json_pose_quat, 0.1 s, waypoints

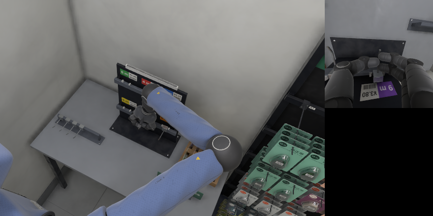R 769 -118 167, 7 19 -98, -2 98 19, 0, tips 0 -10 159, 15 8 160, -15 8 160. Base. Camera 31 -493 1533, 53 20 -82, 45 -89 8
{"arm": {"position": [0.769, -0.118, 0.167], "rotation": [0.034, -0.007, 0.995, 0.095], "gripper": 0.000, "thumb": [0.000, -0.010, 0.159], "index": [0.015, 0.008, 0.160], "middle": [-0.015, 0.008, 0.160]}, "base": [0.000, 0.000, 0.000]}

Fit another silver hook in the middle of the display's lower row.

{"arm": {"position": [0.771, -0.118, 0.163], "rotation": [0.036, -0.007, 0.994, 0.098], "gripper": 0.001, "thumb": [0.000, 0.000, 0.153], "index": [0.015, 0.000, 0.155], "middle": [-0.015, 0.001, 0.156]}}
